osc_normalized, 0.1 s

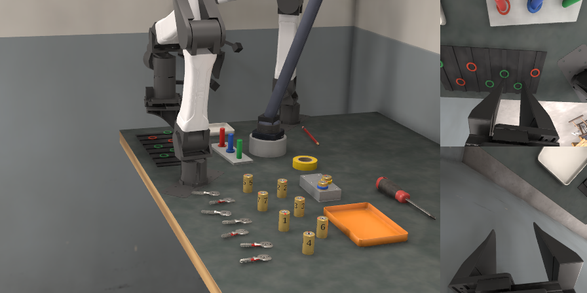R 301 -236 976, 10 3 -99, 3 100 3, 75. L 187 143 922, 0 1 -100, -60 80 0, 35. Camera -741 1737 1481, 43 -85 -31, -89 -46 2

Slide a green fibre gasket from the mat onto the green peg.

[0.000, 0.000, 0.000, 0.000, 0.000, 0.000, -1.00, 0.045, 0.084, -0.047, 0.000, 0.000, 0.000, 0.08]
